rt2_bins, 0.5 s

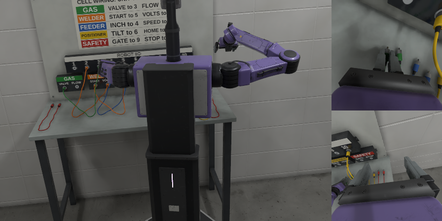R 556 -224 1108, 79 18 -59, 23 -97 0, 94. L 521 161 837, 61 35 -71, 50 -87 1, 14. Base. Camera -1446 -211 1628, 90 16 -41, 15 -99 -6

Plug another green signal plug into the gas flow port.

0 128 128 128 128 128 128 0 125 128 219 128 128 125 255 128 128 128
